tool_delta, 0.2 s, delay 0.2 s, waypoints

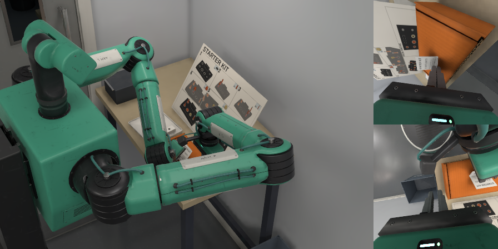R 60 1298 1301, -4 100 0, -50 -3 86, 12. L -41 1351 1408, 24 68 69, -67 63 -39, 0. Base. Camera 1436, 0 65 76, 100 0 0

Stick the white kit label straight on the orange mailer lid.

R477593525498510500500 L501502501499500501501 B500500500
